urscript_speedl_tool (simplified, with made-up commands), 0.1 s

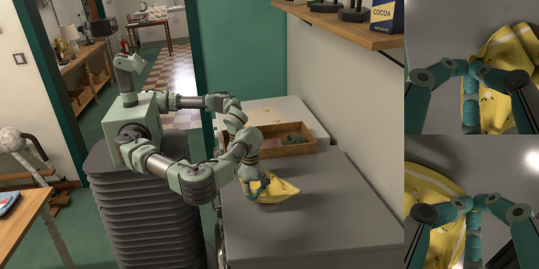R 92 748 912, 1 100 0, -100 1 5, 2, tips 0 -6 146, 8 6 147, -8 7 147. L 63 749 1078, 1 100 0, 77 -1 64, 0, tips 0 5 147, 9 -7 147, -6 -4 146. Base. Camera 1652, -6 46 89, 99 13 0

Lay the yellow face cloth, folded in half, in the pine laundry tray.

right: speedl(in_tool([-0.014, -0.049, -0.188, 0.14, -0.02, 0.00]), a=5)
right: rq_move(187)
right: set_thumb([0.000, 0.000, 0.000])
right: set_index([0.000, 0.000, 0.000])
right: set_middle([0.000, 0.000, 0.000])
left: speedl(in_tool([-0.027, 0.074, -0.192, -0.22, -0.05, 0.51]), a=5)
left: rq_move(185)
left: set_thumb([0.000, 0.000, 0.000])
left: set_index([0.000, 0.000, 0.000])
left: set_middle([0.000, 0.000, 0.000])
set_base([0.000, 0.000, 0.00])
